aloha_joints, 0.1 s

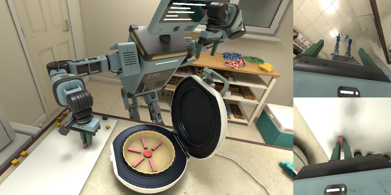R joints -35 86 66 103 -91 93 57, 386 -563 24, 1 0 -100, -73 -68 0, 11. L joints 157 29 -82 105 132 -105 84, 352 100 311, 0 0 -100, 0 -100 0, 110. Torso joints 393. Base. Camera 896 -635 571, -69 48 -55, 53 84 7
[2.743, 0.509, -1.425, 1.833, 2.297, -1.833, 1.470, 1.00, -0.607, 1.505, 1.148, 1.803, -1.590, 1.622, 0.997, 0.10, 0.393, 0.000, 0.000, 0.000]

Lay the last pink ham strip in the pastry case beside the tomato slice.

[2.743, 0.509, -1.425, 1.834, 2.297, -1.833, 1.470, 1.00, -0.589, 1.510, 1.162, 1.800, -1.581, 1.653, 0.998, 0.09, 0.393, 0.000, 0.000, 0.000]
